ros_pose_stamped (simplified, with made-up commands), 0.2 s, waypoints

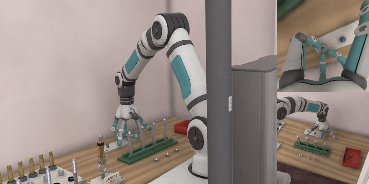R 575 -197 841, 0 0 -100, 99 10 0, 29, tips 0 -22 132, 111 -36 130, 13 19 132, -13 18 132, -110 -36 132. Camera -417 850 1337, 65 -73 -20, -76 -65 -5
pose: {position: {x: 0.5749, y: -0.1971, z: 0.8407}, orientation: {x: -0.670, y: -0.743, z: 0.000, w: 0.002}}
gripper: {position: 0.0290}
thumb: {thumb_x: 0.0000, thumb_y: -0.0220, thumb_z: 0.1321}
index: {index_x: 0.1114, index_y: -0.0362, index_z: 0.1298}
middle: {middle_x: 0.0134, middle_y: 0.0186, middle_z: 0.1324}
ring: {ring_x: -0.0131, ring_y: 0.0184, ring_z: 0.1323}
little: {little_x: -0.1098, little_y: -0.0356, little_z: 0.1320}

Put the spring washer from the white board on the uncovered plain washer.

pose: {position: {x: 0.5747, y: -0.1971, z: 0.8368}, orientation: {x: -0.670, y: -0.743, z: 0.000, w: 0.002}}
gripper: {position: 0.0263}
thumb: {thumb_x: 0.0000, thumb_y: -0.0220, thumb_z: 0.1331}
index: {index_x: 0.1124, index_y: -0.0371, index_z: 0.1288}
middle: {middle_x: 0.0134, middle_y: 0.0176, middle_z: 0.1324}
ring: {ring_x: -0.0131, ring_y: 0.0174, ring_z: 0.1323}
little: {little_x: -0.1128, little_y: -0.0366, little_z: 0.1290}
